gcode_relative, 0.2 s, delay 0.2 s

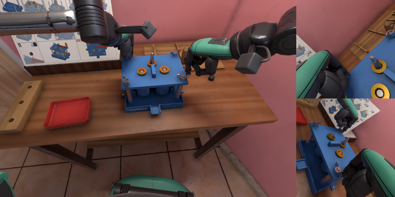R 451 -83 980, 10 15 -98, 61 77 18, 0, tips 21 44 80, 17 51 125, 6 43 75, -10 40 66, -22 39 59. L 520 119 979, 17 -1 -99, -98 5 -17, 0, tips 21 -44 80, 16 -55 126, 6 -43 75, -10 -40 66, -22 -39 60. Base. Head 6 46. Camera 143 9 1265, 58 8 -81, 11 -99 -2

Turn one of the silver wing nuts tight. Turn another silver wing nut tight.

T1 G91 G1 X-7.9 Y6.4 Z0.1
T1 M100 (index) 0.3 -0.8 -1.2
T2 G91 G1 X-3.4 Y9.8 Z0.5
